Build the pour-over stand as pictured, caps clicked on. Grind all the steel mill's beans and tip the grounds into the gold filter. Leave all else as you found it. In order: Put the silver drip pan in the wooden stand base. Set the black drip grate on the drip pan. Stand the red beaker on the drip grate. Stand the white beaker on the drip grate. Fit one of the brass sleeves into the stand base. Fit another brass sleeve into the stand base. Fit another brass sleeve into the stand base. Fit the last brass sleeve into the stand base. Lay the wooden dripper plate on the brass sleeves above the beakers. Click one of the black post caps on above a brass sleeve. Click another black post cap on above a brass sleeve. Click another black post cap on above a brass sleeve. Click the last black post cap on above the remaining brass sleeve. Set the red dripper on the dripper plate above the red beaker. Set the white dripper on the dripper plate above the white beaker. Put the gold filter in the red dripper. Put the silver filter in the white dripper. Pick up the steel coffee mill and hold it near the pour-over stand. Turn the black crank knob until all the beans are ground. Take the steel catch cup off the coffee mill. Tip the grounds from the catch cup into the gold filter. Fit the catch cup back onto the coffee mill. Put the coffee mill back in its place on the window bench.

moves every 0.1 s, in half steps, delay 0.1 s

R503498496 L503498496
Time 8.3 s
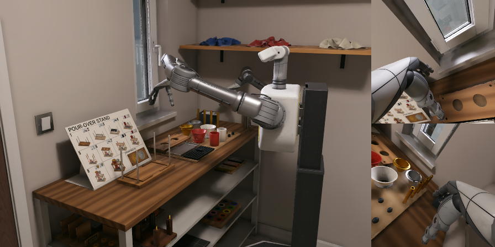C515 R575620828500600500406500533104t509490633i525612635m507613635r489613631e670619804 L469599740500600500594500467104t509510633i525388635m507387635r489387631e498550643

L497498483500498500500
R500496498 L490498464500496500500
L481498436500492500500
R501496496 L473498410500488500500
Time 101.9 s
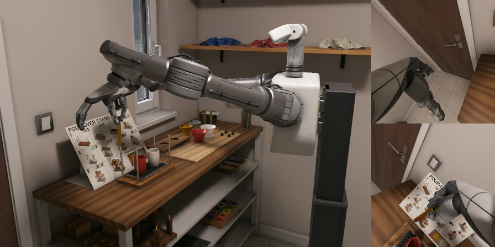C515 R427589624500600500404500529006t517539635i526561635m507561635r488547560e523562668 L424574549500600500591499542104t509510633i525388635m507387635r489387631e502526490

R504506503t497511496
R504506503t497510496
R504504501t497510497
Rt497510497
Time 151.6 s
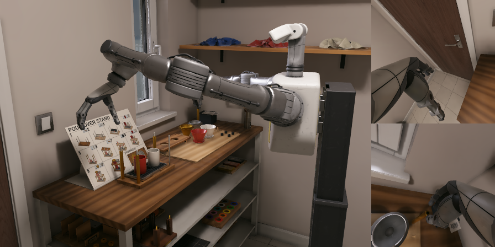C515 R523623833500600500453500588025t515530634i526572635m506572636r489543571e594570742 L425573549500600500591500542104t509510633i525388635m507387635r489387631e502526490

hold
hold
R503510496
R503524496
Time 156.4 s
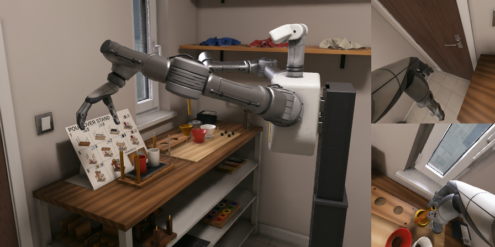C515 R506591763500600501419499559006t517539634i526562636m507560636r489547560e616552746 L425573549500600500591500542104t509510633i525388635m507387635r489387631e502526490

R473480390498478500500t500513496
R473482390498478500500t500513496e462504499
R471482389498478502500t500513495e456500496
R472484392498478502500t500513495
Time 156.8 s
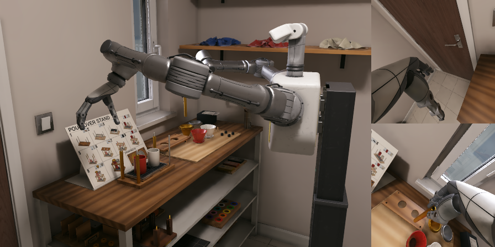C515 R500587743500600501412499547006t517539634i526562636m507561636r489547560e612552745 L425573549500600500591500542104t509510633i525388635m507387635r489387631e502526490

R473484390498478500500t500513496
R474482392498478500500t500513496
R474484392498480500500t500513496
R474484392498480500500t500513496
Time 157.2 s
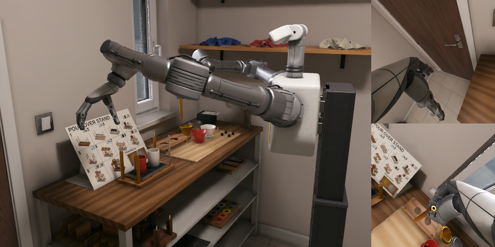C515 R494584717500600500405500531006t517539634i526562636m507561636r489547560e599554744 L425573549500600500591500542104t509510633i525388635m507387635r489387631e502526490

R472486392500480500500t500513496
R472488392500482500500t500513496
R474488392500484500500t500513496
R476488392498484500500t500513496
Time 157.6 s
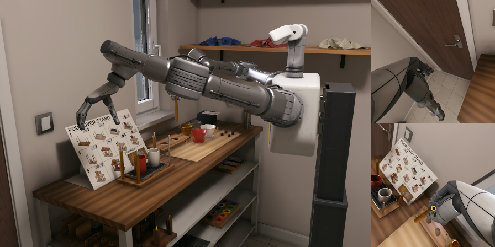C515 R488582697500600500402500520006t517539634i526562636m507561636r489547560e588555741 L425574549500600500591500542104t509510633i525388635m507387635r489387631e502526490

R476492396498484500500t500513495e424504468
R477496402498486502500t500513495e429500465
R480500415500488502500t500513496
R486506430500490500500t500513496
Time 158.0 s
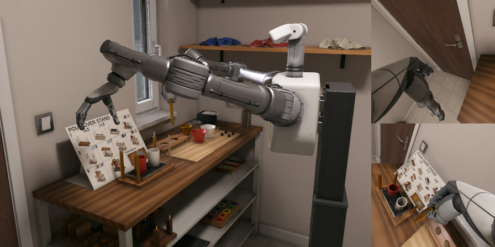C515 R483581676500600500400500509006t517539634i526562636m507561636r489547560e572555735 L424574549500600500591500542104t509510633i525388635m507387635r489387631e502526490

R489508447500492500500t500513496
R492514462t500513496
R498516479498498502500t500513496
R500514490498498502500t500513496
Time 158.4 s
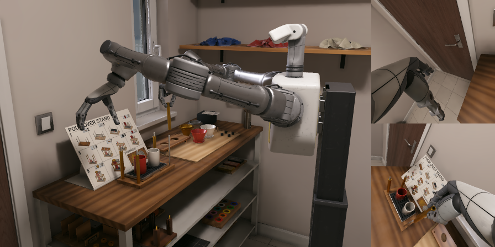C515 R480584665500600500400500504006t517539634i526562636m507561636r489547560e564557729 L424574549500600500591500542104t509510633i525388635m507387635r489387631e502526490

R503512496t500513496
R504510501t500513496
Rt500513496
R502502502t500513495
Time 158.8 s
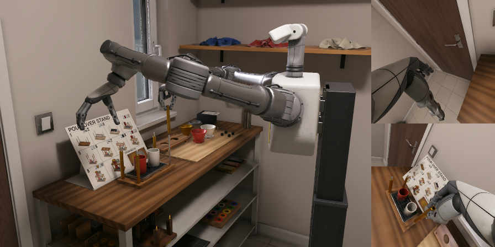C515 R480587664500600500400500504006t517539634i526562636m507561636r489547560e563559729 L425574549500600500591500542104t509510633i525388635m507387635r489387631e502526490

R502500500t500513495
R504500501t500513496
R504500501t500512496
Rt500512496
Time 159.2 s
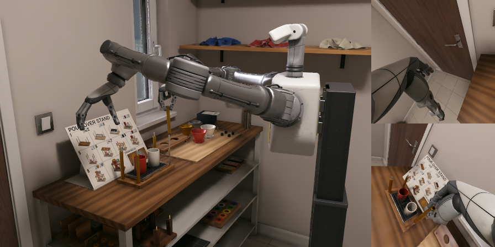C515 R480587664500600500400500504006t517539634i526562636m507561636r489547560e563560729 L424574549500600500591499542104t509510633i525388635m507387635r489387631e502526490

Rt500513496
Rt500513496
Rt500513496
Rt499513496
Rt499513496
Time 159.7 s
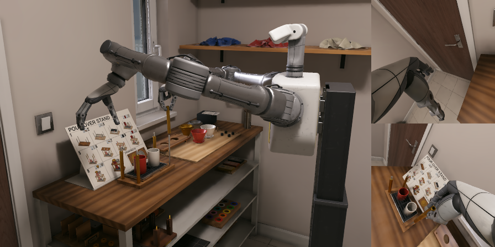C515 R480587664500600500400500504006t517539634i526562636m507560636r489547560e563560729 L424574549500600500591500542104t509510633i525388635m507387635r489387631e502526490

Rt499513496
R504498503t499513496
R503498505t499513496
R503498505t499513496
Rt499513496
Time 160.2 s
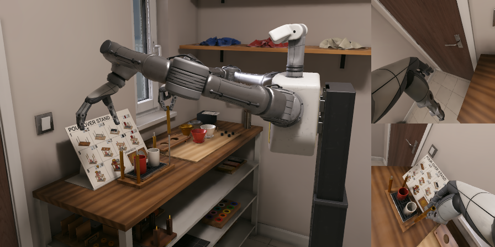C515 R480587665500600500400500504006t517539634i526562636m507560636r489547560e564560729 L424574549500600500591500542104t509510633i525388635m507387635r489387631e502526490

Rt499513495
Rt499513495
R504500501t499513496
R504506501t499512496
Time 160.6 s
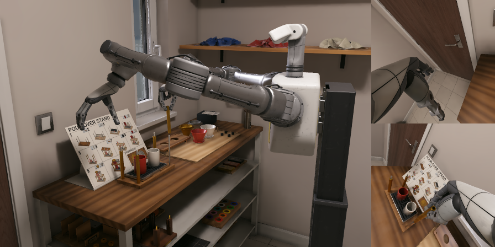C515 R480587665500600500400500504006t517539634i526562636m507560636r489547560e564560729 L424574549500600500591500542104t509510633i525388635m507387635r489387631e502526490

R502512500t499512496
R502510500t499513496
R502508500t499513496
R504506501t499513496
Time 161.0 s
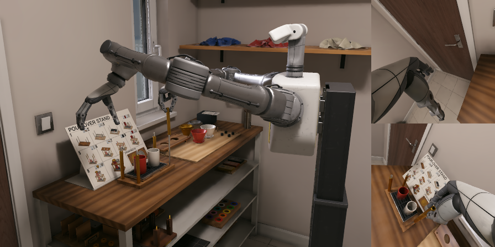C515 R480590665500600500400500504006t517539634i526562636m507560636r489547560e564561729 L424574549500600500591500542104t509510633i525388635m507387635r489387631e502526490

R504508501t499513496
Rt499513496
Rt499513496
Rt499513496
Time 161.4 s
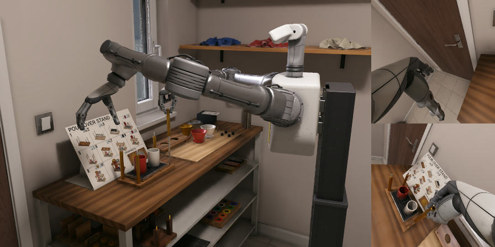C515 R480591665500600500400500504006t517539634i526562636m507560636r489547560e564562730 L424574549500600500591500542104t509510633i525388635m507387635r489387631e502526490

Rt499513496
R504500501t499513496
R504512501t499513496
R506526501t499513496i499494498
R508544501t499513496
R508558501t499513496
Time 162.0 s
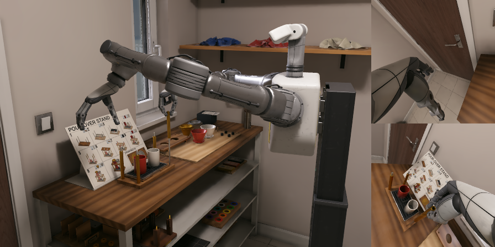C515 R480597665500600500400500504006t517539634i526562636m507560636r489547560e565566730 L424574549500600500591499542104t509510633i525388635m507387635r489387631e502526490

R506574501t499513496
R504582501t499513496
R504586501t499513496e511550498
R504584501t499513496
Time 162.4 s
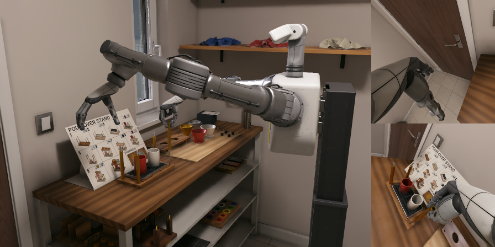C515 R481611665500600500400500504006t517539634i526562636m507560636r489547560e566574730 L424574549500600500591499542104t509510633i525388635m507387635r489387631e502526490

R504574503t499513495
R504562503t499513495
R504542501t499512496
R504526501t499512496
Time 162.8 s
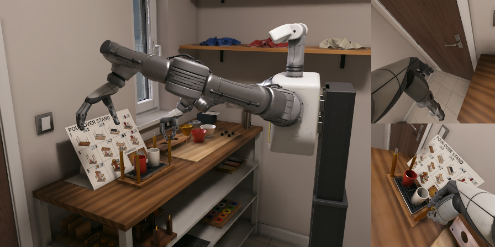C515 R481627665500600500400500504006t517539634i526562636m507560636r489547560e569584729 L424574549500600500591499542104t509510633i525388635m507387635r489387631e502526490

R504514503t499512496
Rt499512496
Rt499512496
Rt499512496
Rt499512496
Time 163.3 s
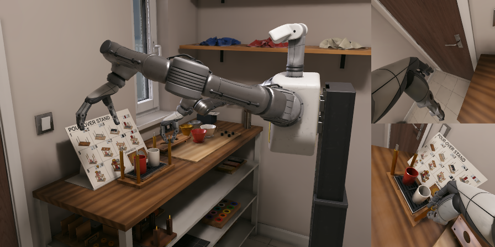C515 R481629665500600500400500504006t517539634i527563635m507561635r489547560e569586729 L424574549500600500591499542104t509510633i525388635m507387635r489387631e502526490

Rt499512496
Rt499509497i499496498m499495497
Rt500503499i500499499m500499499
Rt500499500i500501500m500501500
hold
Rt500499500m500501500
R502500500t500499500i500501500
Rt499496500i500503500m500503500
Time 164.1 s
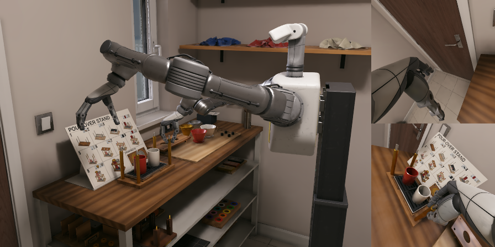C515 R481629665500600500400500504010t516537634i527565636m507563636r489547560e569586729 L424574549500600500591500542104t509510633i525388635m507387635r489387631e502526490

Rt499494500i499507500m500508500r500498504
Ri499505500m500507500r500497507
Ri499502500r500497507
Rm500501500r500499506
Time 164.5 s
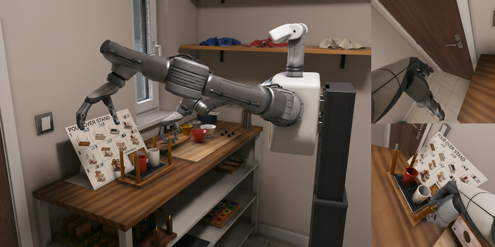C515 R481629665500600500400500504022t515532634i526570636m507570636r489544567e569586729 L424574549500600500591500542104t509510633i525388635m507387635r489387631e502526490

Rr500500504
R504492501
R504476501
R502454500t500498500i500502500m500502500r500500501
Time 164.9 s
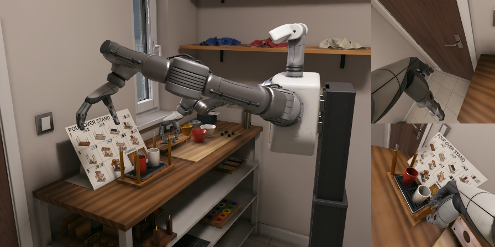C515 R481628665500600500400500504022t515532634i526570636m507570636r489544571e569586729 L424574549500600500591500542104t509510633i525388635m507387635r489387631e502526490

R502436500502498500500t499495500i500505500m500505500
R503428505502496500500t499492500i500508500m500508500
R502440521500492500500t498490500i500510500m500510500
R501462541500488500500t498489500i500511500m500511500e524462523
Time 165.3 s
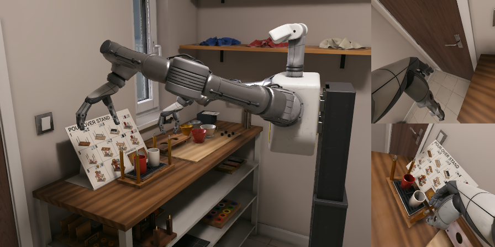C515 R481616666499600500400499502035t514525634i526576636m507577636r489543571e568579730 L424574549500600500591499542104t509510633i525388635m507387635r489387631e502526490

R500490567502482500500t498489500i500511500m500511500
R501510587504476501500t498489500i500511500m500510500
R503524598502470502500t498489500i500511500m500510500
R502532602502466502500t499491500i500508500m500509500
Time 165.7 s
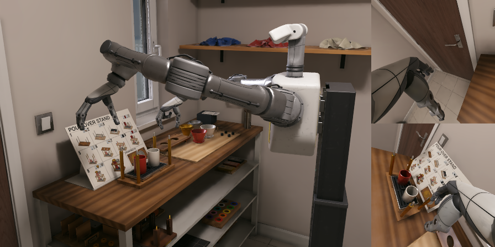C515 R480615681499600502401500487063t512511634i526591636m507591636r489543571e576573736 L424574549500600500591499542104t509510633i525388635m507387635r489387631e502526490

R501538598504464503500
R501540596504464503500
R502542592504464501500
R500542591504464501500
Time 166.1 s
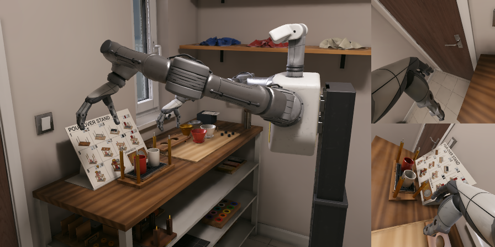C515 R480624704497600504409499458077t511504634i526597636m507598636r489543571e588570741 L425573549500600500591500542104t509510633i525388635m507387635r489387631e502526490

R500540589506462503500
R502542592506462503500
R502544594506464503500
R502546594504464501500
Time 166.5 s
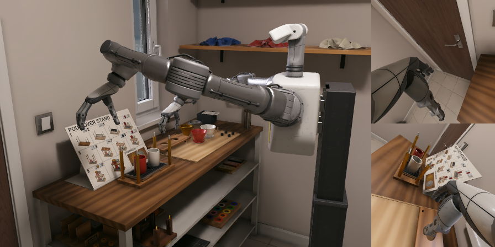C515 R480632721495600505421499438077t511504634i526597636m507598636r489543571e588571741 L425574549500600500591500542104t509510633i525388635m507387635r489387631e502526490

R500546591504466501500
R499542585504472501500
R502534571504478501500
R503524553504484501500
